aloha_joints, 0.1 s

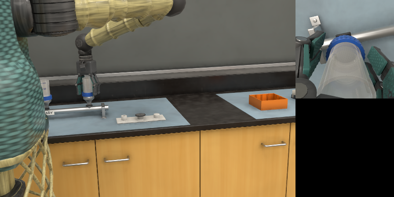R joints 97 48 66 109 89 71 -97, 700 -217 1024, 0 0 -100, 40 92 0, 72. Torso joints 837. Base. Camera -891 -430 1357, 97 -4 -23, -5 -100 -4
[1.694, 0.846, 1.150, 1.897, 1.545, 1.232, -1.696, 0.64, 0.837, 0.000, 0.000, 0.000]

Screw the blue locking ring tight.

[1.701, 0.841, 1.139, 1.895, 1.550, 1.226, -2.141, 0.64, 0.837, 0.000, 0.000, 0.000]
